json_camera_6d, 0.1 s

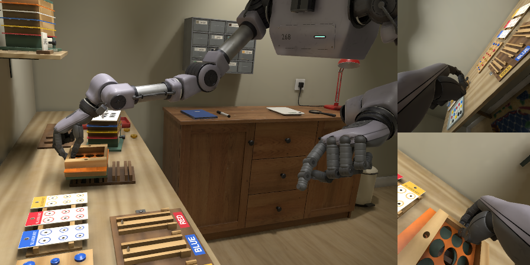R -379 66 920, -5 97 26, -96 2 -28, 1, tips 14 40 124, 21 56 125, 5 56 125, -11 40 61, -27 38 56. L 219 99 500, -22 94 -26, 86 31 41, 0, tips 32 -78 94, 26 -110 121, 5 -40 64, -11 -38 59, -27 -36 54. Base. Camera 396, 5 -97 -26
{"right": {"position": [-0.379, 0.066, 0.920], "rotation": [0.273, 0.261, -0.926, -0.961, 0.021, -0.277], "gripper": 0.001, "thumb": [0.014, 0.040, 0.124], "index": [0.021, 0.056, 0.125], "middle": [0.005, 0.056, 0.125], "ring": [-0.011, 0.040, 0.061], "little": [-0.027, 0.038, 0.056]}, "left": {"position": [0.219, 0.099, 0.500], "rotation": [-0.471, 0.132, 0.872, 0.855, 0.310, 0.415], "gripper": 0.000, "thumb": [0.032, -0.078, 0.094], "index": [0.026, -0.110, 0.121], "middle": [0.005, -0.040, 0.064], "ring": [-0.011, -0.038, 0.059], "little": [-0.027, -0.036, 0.054]}, "base": [0.000, 0.000, 0.000]}

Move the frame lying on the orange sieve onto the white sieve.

{"right": {"position": [-0.379, 0.064, 0.920], "rotation": [0.273, 0.261, -0.926, -0.961, 0.022, -0.277], "gripper": 0.000, "thumb": [0.022, 0.083, 0.097], "index": [0.019, 0.032, 0.113], "middle": [0.005, 0.035, 0.112], "ring": [-0.011, 0.040, 0.058], "little": [-0.027, 0.038, 0.055]}, "left": {"position": [0.219, 0.099, 0.500], "rotation": [-0.471, 0.132, 0.872, 0.855, 0.310, 0.415], "gripper": 0.000, "thumb": [0.032, -0.078, 0.094], "index": [0.027, -0.110, 0.121], "middle": [0.005, -0.040, 0.065], "ring": [-0.011, -0.038, 0.059], "little": [-0.027, -0.036, 0.054]}, "base": [0.000, 0.000, 0.000]}
